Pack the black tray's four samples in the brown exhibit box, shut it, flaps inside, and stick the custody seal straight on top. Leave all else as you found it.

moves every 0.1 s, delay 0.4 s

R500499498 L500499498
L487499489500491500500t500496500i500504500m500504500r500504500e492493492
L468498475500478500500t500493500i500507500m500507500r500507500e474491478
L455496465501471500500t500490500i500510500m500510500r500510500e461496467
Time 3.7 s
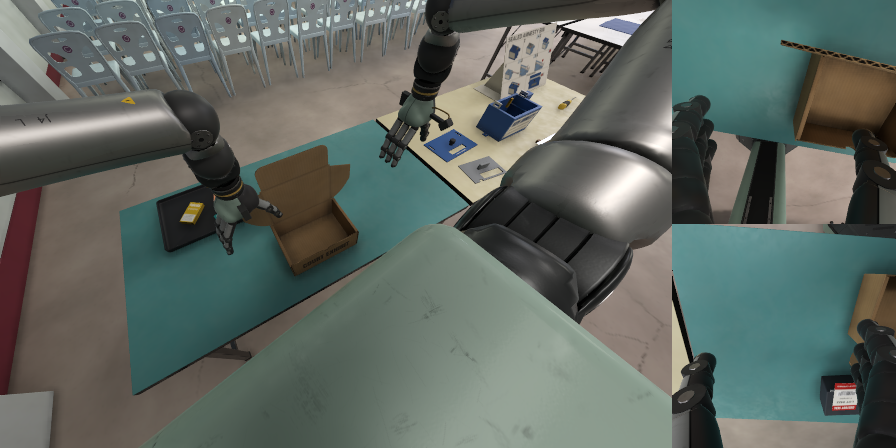C557 R552607387500600500421500439126t500425645i523574647m500574647r477574647e596511331 L447625329500600500579500561126t500576645i523426647m500426647r477426647e404528273 E462557

L451497462500469500500t500489500i500510500m500510500r500510500e459502463
L451497462500468500500t500491500i500511500m500511500r500511500e466495461
L453497463500467500500t500492500i500511500m500511500r500511500e470491458
L454496464500468500500t500494500i500511500m500511500r500511500e472496457
L453497463499468500500t500494500i500511500m500511500r500511500e473503456
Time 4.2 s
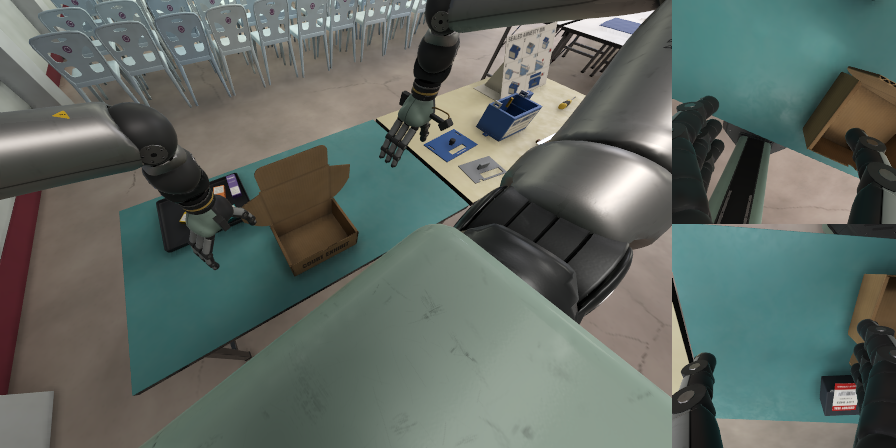C557 R552607387500600500421500439126t500425645i523574647m500574647r477574647e596511331 L432624318500600500555500583115t500567645i523435647m500435647r477435647e394526264 E462557

L453498465499468500500t500493500i500510500m500510500r500510500e477505458
L454498468500468500500t500492499i500504500m500504500r500504500e480506458
L455497470500468500500t500491499i500504500m500504500r500504500e484506460
L456497472500469500500t500491500e489503464
L455497475499468500500t500499500i500503500m500503500r500503500e494496469
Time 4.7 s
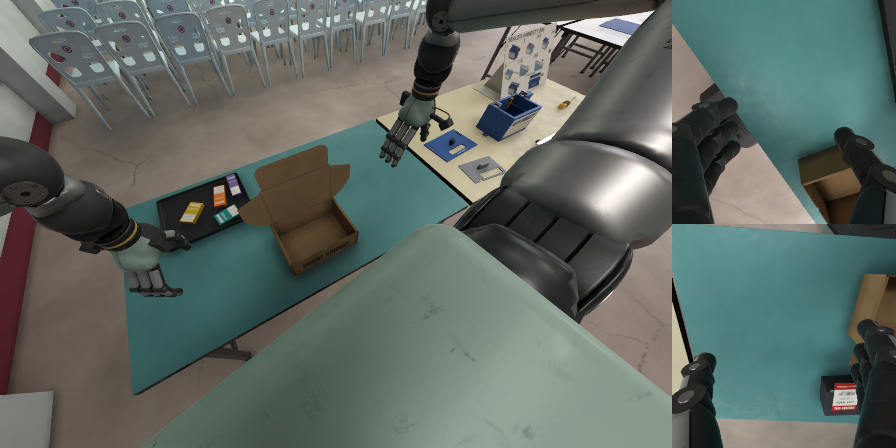C557 R552607387500600500421500439126t500425645i523574647m500574647r477574647e596511331 L406623299500600500497500600088t500557646i523451647m500451647r477451647e376524240 E462557

L456497478499468500500t500489500i500509499m500509499r500509499e496497474
L458497481500468501500t500499500i500501500m500501500r500501500e496503478
L458497483500468501500e496506481
L459497485500469500500t500500499e497506485
L459497487500469500500t500499500i500498500m500498500r500498500e498505491
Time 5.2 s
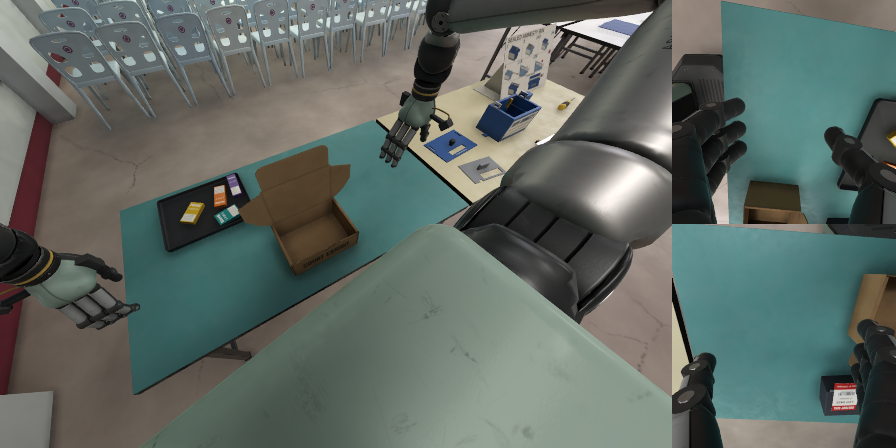C557 R552607387500600500421500439126t500425645i523574647m500574647r477574647e596511331 L382622285501600500440501580074t500548645i523457647m500457647r477457647e368526218 E462557

L460497488499469501500e499503496
L460497489500468501500
L460497489500468501500
L460497489500468500500
L459497490500468501500
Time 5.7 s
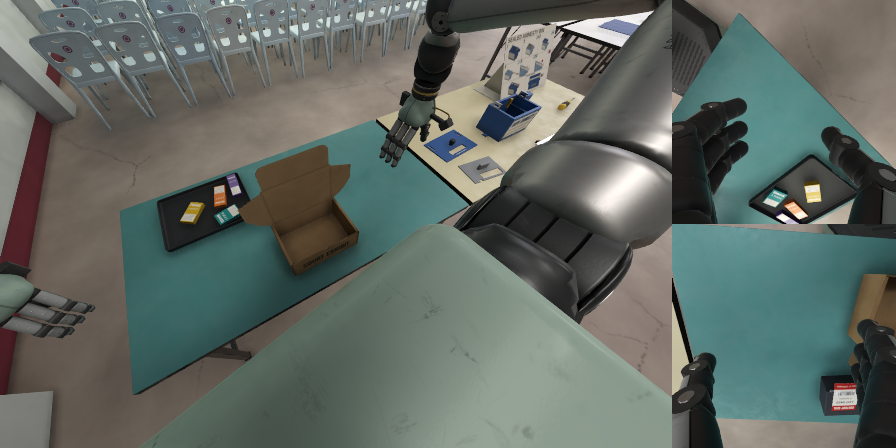C557 R552607387500600500421500439126t500425645i523574647m500574647r477574647e596511331 L359621278501600500405501531070t500545645i523458647m500458647r477458647e366528208 E462557

L460497490500469501500
L472498492500477501500
L488499496500489501500
hold
hold
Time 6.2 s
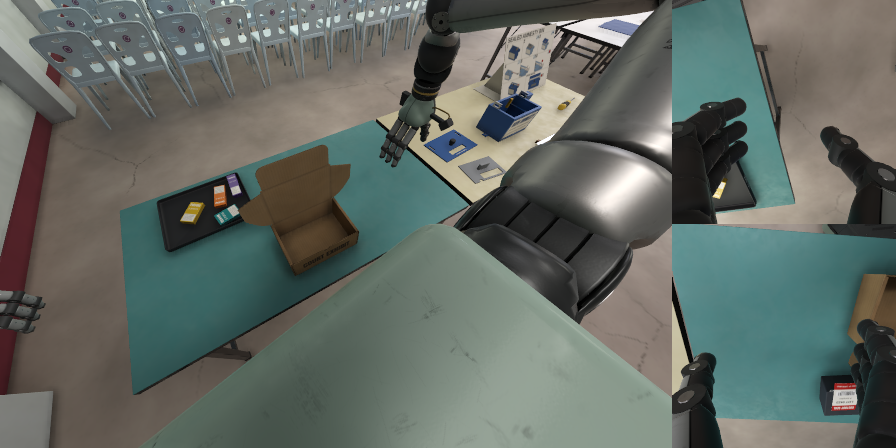C557 R552607387500600500421500439126t500425645i523574647m500574647r477574647e596511331 L336619273500600500404500471069t500544645i523457647m500457647r477457647e366531207 E462557

R501499499
hold
hold
L500499498
hold
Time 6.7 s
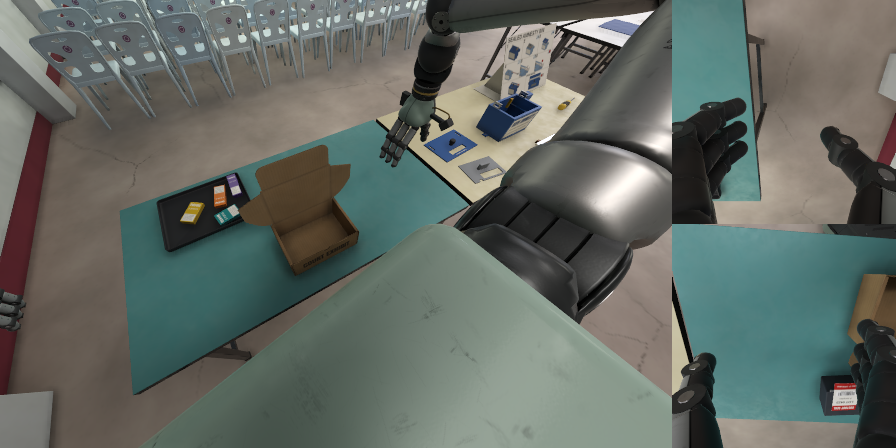C557 R552607387500600500421500439126t500425645i523574647m500574647r477574647e596511331 L331619271500600500410500457069t500544645i523457647m500457647r477457647e365532208 E462557

L501499498
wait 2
B500500499
B503501492
B507502479
B511504464
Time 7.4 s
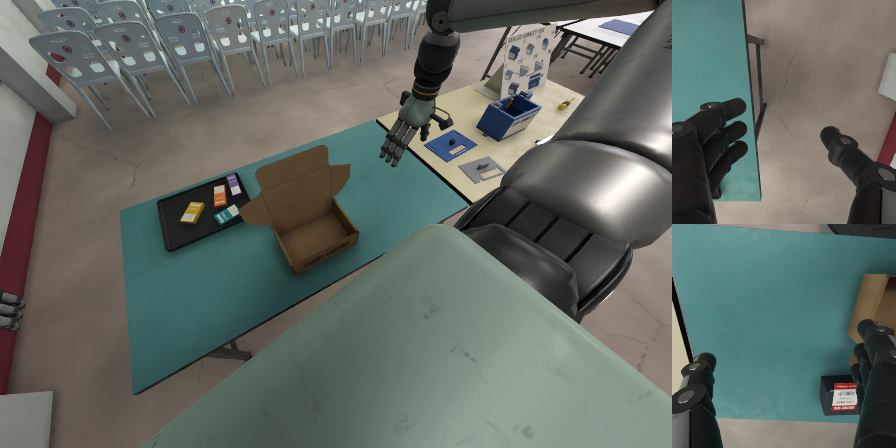C557 R552607387500600500421500439126t500425645i523574647m500574647r477574647e596511331 L331619271500600500410500457069t500544645i523457647m500457647r477457647e365532208 E462557

B515505452
B518506443
B521506434
B522506428
B523507427
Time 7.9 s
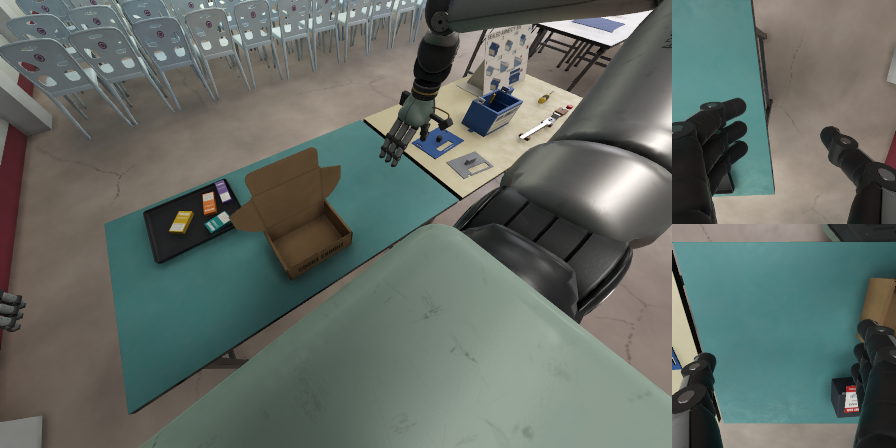C556 R552607387501600500421501439126t500425645i523574647m500574647r477574647e595511333 L331619272500600500410500457069t500544645i523457647m500457647r477457647e366532206 E462557

B523507427
B521506432
B519505439
B516505447
B512504459
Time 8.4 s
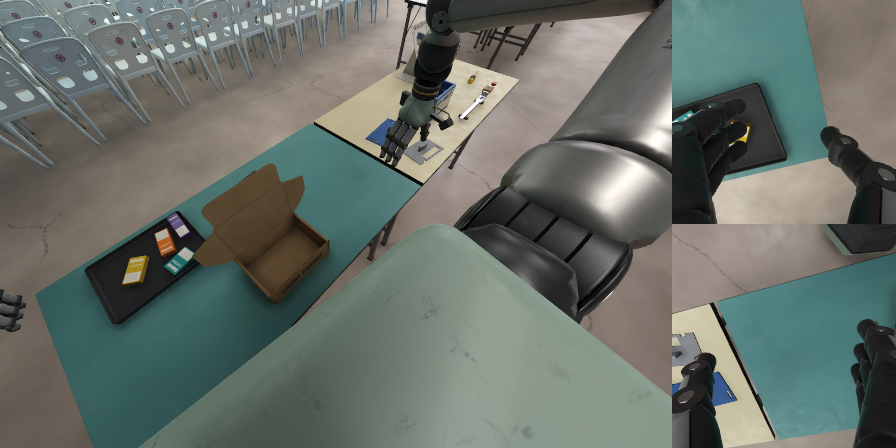C557 R552607387500600500421500439126t500425645i523574647m500574647r477574647e594511333 L331619271500600500410500457069t500544645i523457647m500457647r477457647e367532203 E462557

B508503473
B504502486
hold
hold
hold
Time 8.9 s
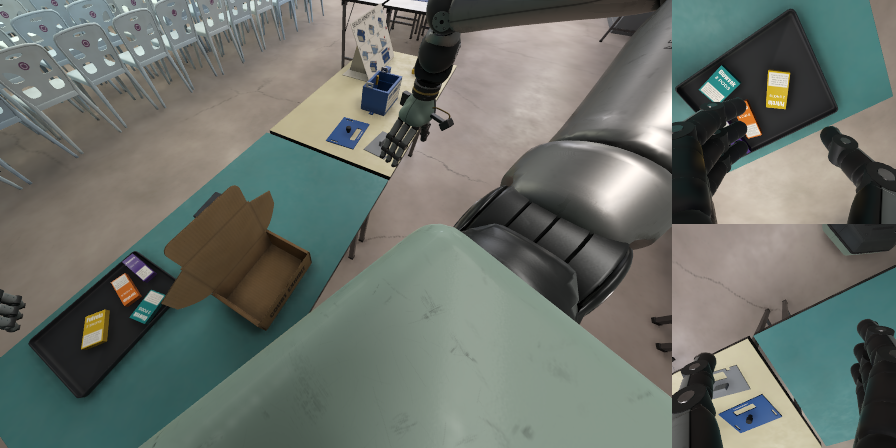C557 R552607387500600500421500439126t500425645i523574647m500574647r477574647e596511331 L331619271500600500410499457069t500544645i523457647m500457647r477457647e366532205 E462557

hold
hold
R500502499 L500502499
R501508498e498509502 L500508498e500509502
R501516498e498517501 L501516498e500518502
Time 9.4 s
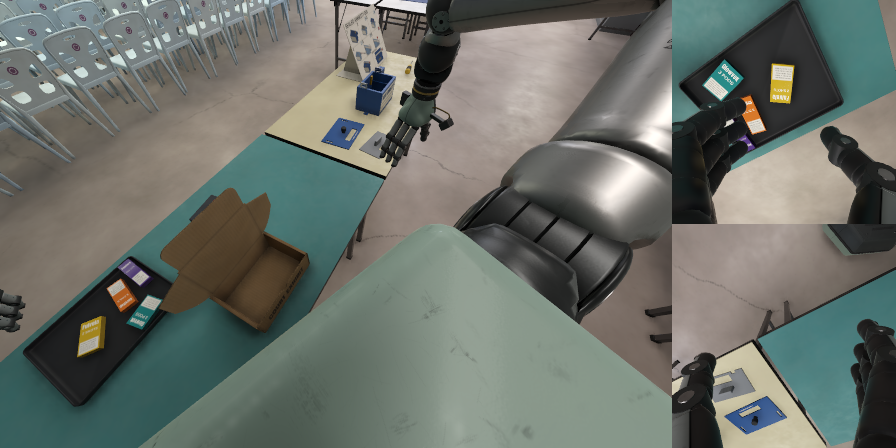C557 R552607387500600500421500439126t500425645i523574647m500574647r477574647e596511331 L331619271500600500410500457069t500544645i523457647m500457647r477457647e365532208 E462557

R500523499e498523502 L501523499e500524503
R500524500e498523503 L500524500e500523503
R501524499e499523502 L500524499e500523503
R501521499e499521501 L501521499e500522503
R500520498e498521501 L501520499e500522502
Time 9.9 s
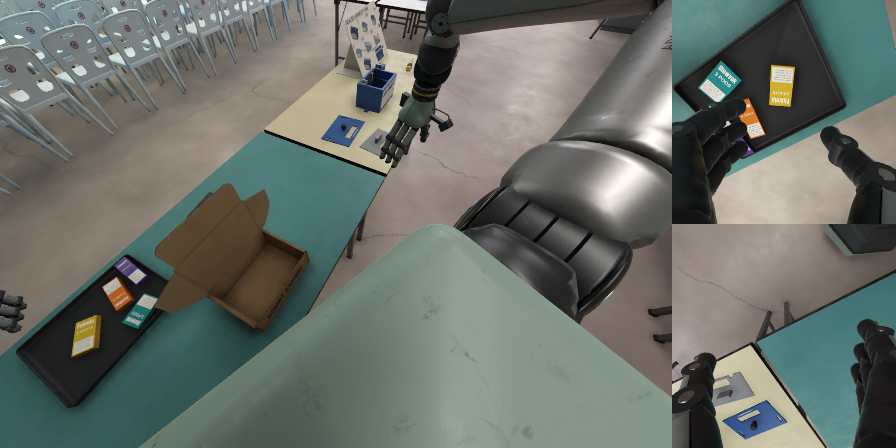C557 R552607387500600500421500439126t500425645i523574647m500574647r477574647e596510331 L331619271500600500410500457069t500544645i523457647m500457647r477457647e365531208 E462557

R500519498e498520501 L501520499e500521503
R500517499e498519501 L500518499e500520503
R501510499e498514500 L500510499e501515502
R501502499
hold
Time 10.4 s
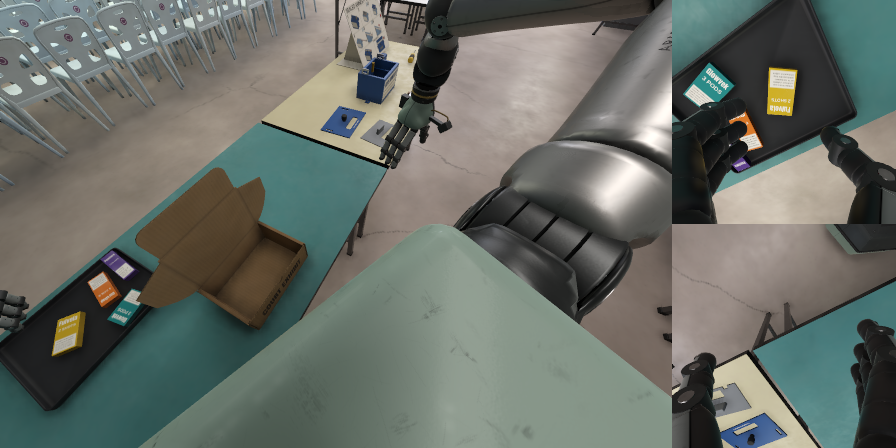C557 R552608387500600500421500439126t500425645i523574647m500574647r477574647e596511332 L331620271500600500410500457069t500544645i523457647m500457647r477457647e365531208 E462557

hold
hold
hold
L501518501
L502536502
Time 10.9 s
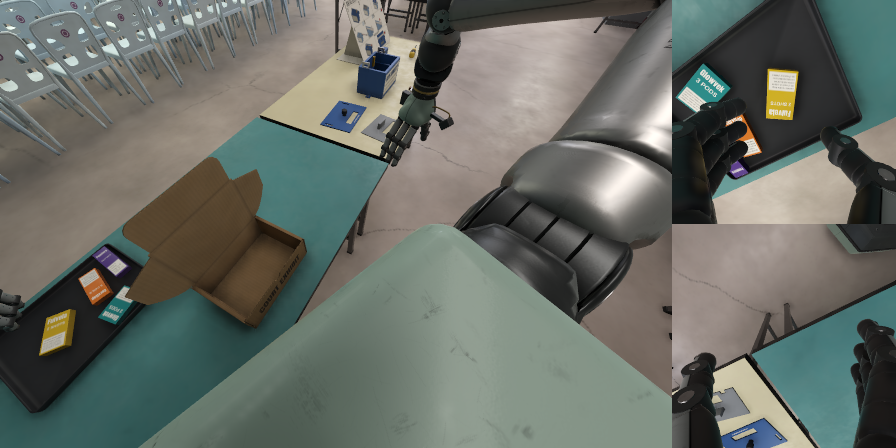C557 R552606387500600500421500439126t500425645i523574647m500574647r477574647e596511331 L331619271500600500410500457069t500544645i523457647m500457647r477457647e365532208 E462557

L502543502500501500500
L501541503
L501539502
L501534501
L501528500
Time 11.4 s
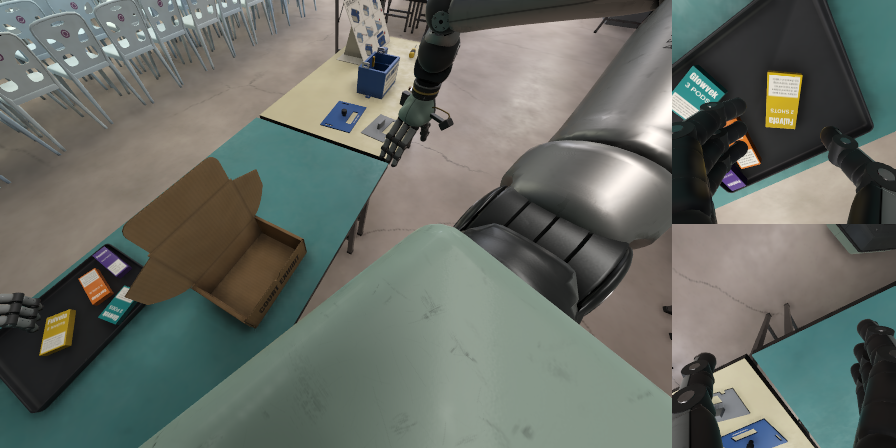C557 R552607387500600500421500439126t500425645i523574647m500574647r477574647e596511331 L331629272500600500410500457069t500544645i523457647m500457647r477457647e365535209 E462557

L501520499
L500511499
hold
hold
hold
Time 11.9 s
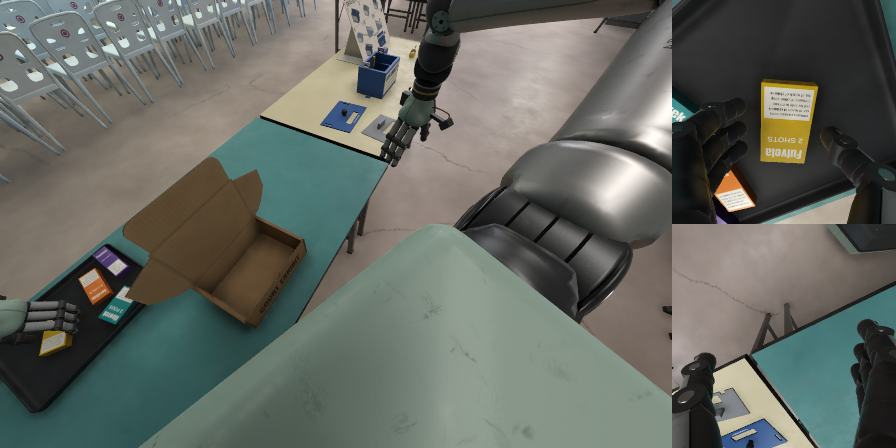C557 R552607387500600500421500439126t500425645i523574647m500574647r477574647e596511331 L332648273500600499409500458069t500544645i523457647m500457647r477457647e364545213 E462557

L501499499
Lt500499500i500502500m500502500r500502500
L500501499t500495500i500505500m500505500r500505500
L500503499t500492500i500508500m500508500r500508500
Lt500489500i500511500m500511500r500511500
L500501499500501500500t500488500i500512500m500512500r500512500
Lt500495500i500503500m500503500r500503500e501499505
Lt500491498i500504499m500504499r500504499
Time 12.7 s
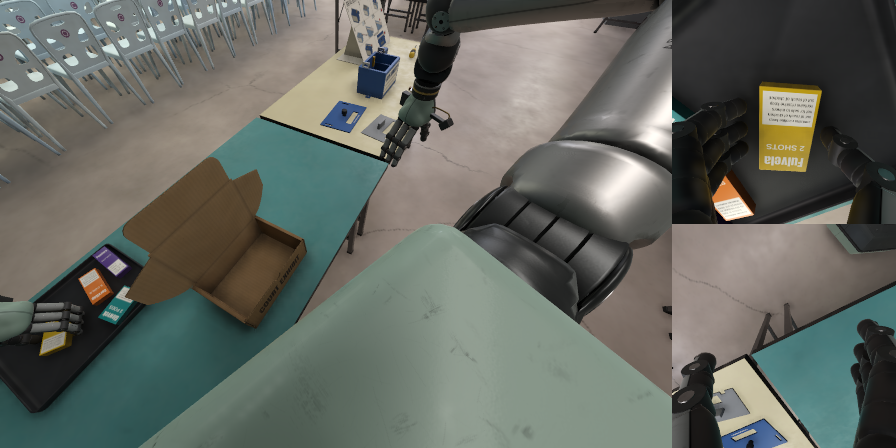C557 R552607387500600500421500439126t500425645i523574647m500574647r477574647e596511331 L332650273500600500410500457065t500542645i523460647m500460647r477460647e364547214 E462557

Lt500482495i500509498m500509498r500509498
Lt500472490i500515496m500515496r500515496
Lt500472490i500516496m500516496r500516496
L501498498t500472490i500517496m500517496r500517496
L501485498
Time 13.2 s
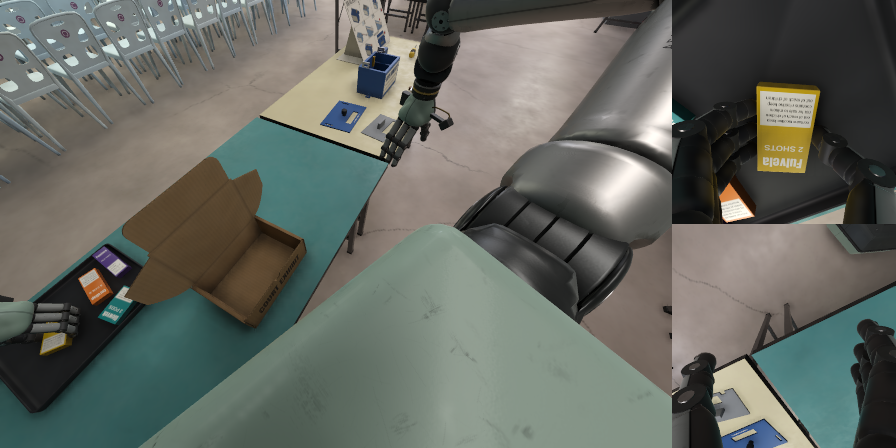C557 R552607387500600500421500439126t500425645i523574647m500574647r477574647e596511331 L331650273500600500409500458048t500533645i523468647m500468647r477468647e364546214 E462557

L501470500
L502456500500499500500
L506451500
L518450503500497500500e503476493
L532453505500494500500e505471493
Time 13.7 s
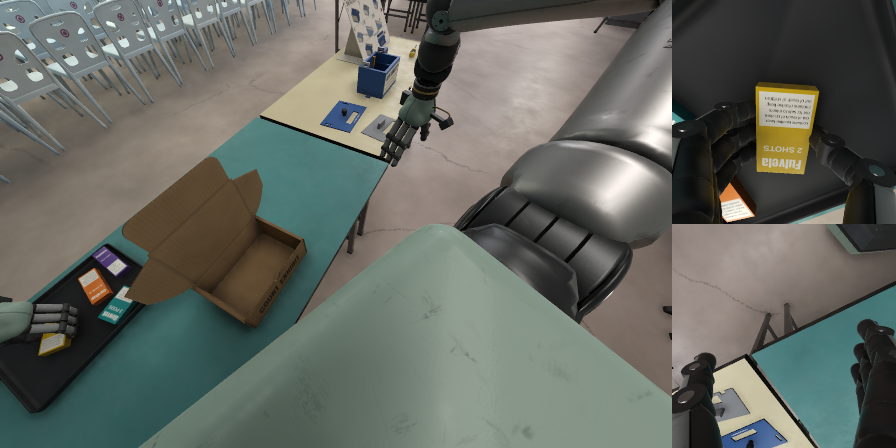C557 R552606387500600500421500439126t500425645i523574647m500574647r477574647e596511331 L332648273500600500409500458043t500531644i523470646m500470646r477470646e364545213 E462557

L543458506500492500500e506471495
L551462508500491499500e508469498
L553465509500491499500e510467502
L553465508499491499500e512468505
L554465508500491499500e513469507
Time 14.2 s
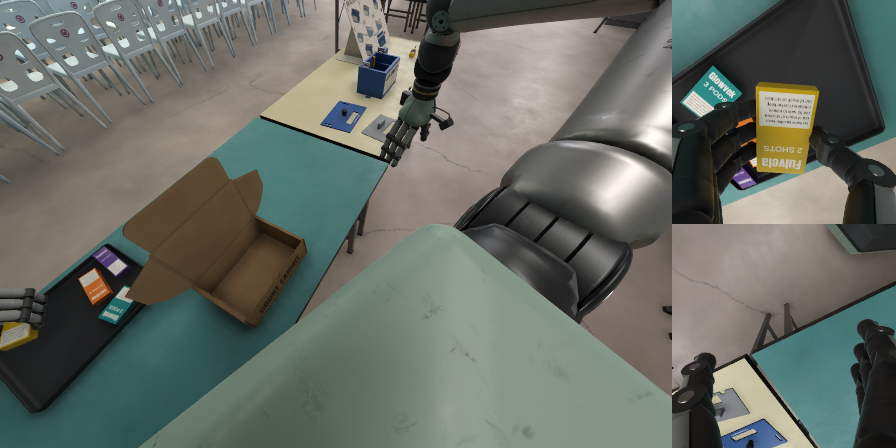C557 R552606387501600500421500439126t500425645i523574647m500574647r477574647e596511331 L342621275499600500412499452043t500531644i523470646m500470646r477470646e366529206 E462557

L554466508500491499500e516467508
L555467506500490499500e516470508
L557469502500490499500e518470506
L559475495500490499500e516474502
L560483487500490499500e511484499
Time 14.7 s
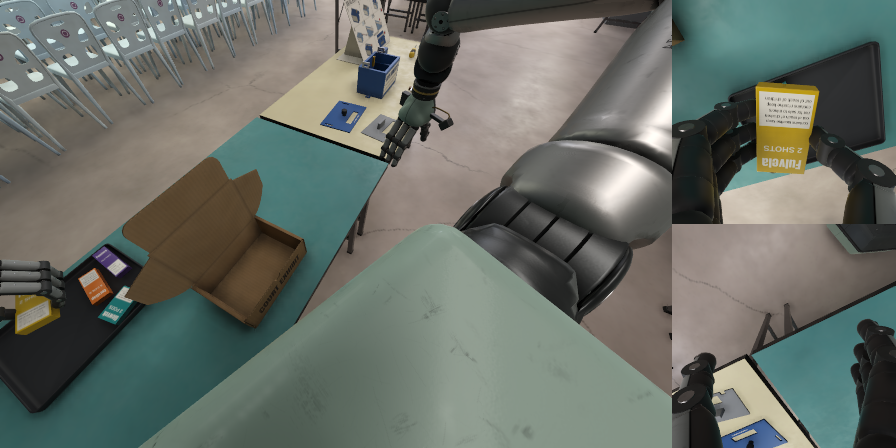C557 R552607387500600500421500439126t500425645i523574647m500574647r477574647e596511331 L367603279499600500421499439043t500531644i523470646m500470646r477470646e371515206 E462557

L560493481500490498500e506492499
L560502481500490498500e505494506
L558511494500490499500e506494525
L557518511500490499500e510496546
L550525526500491498500e511505560
